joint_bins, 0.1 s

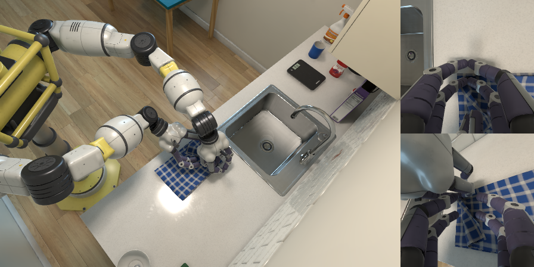R joints 109 -2 -119 86 -127 68 56, 908 88 975, 82 -4 -58, -40 -77 -50, 50, tips 30 -38 235, 29 38 235, -29 38 234, -29 -38 235. L joints 97 9 -99 52 89 -69 103, 1021 83 949, 36 -7 -93, -50 -86 -13, 0, tips 30 12 234, 29 -10 235, -29 -10 234, -29 12 234. Torso joints 605. Camera 961 -421 2160, -6 47 -88, 96 28 8

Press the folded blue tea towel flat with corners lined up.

127 127 128 126 128 128 127 64 128 128 128 128 128 128 128 128 128 128 128 128 128 128 128 128 128 128 128 0 128 128 128 128 128 128 128 128 128 128 128 128 128
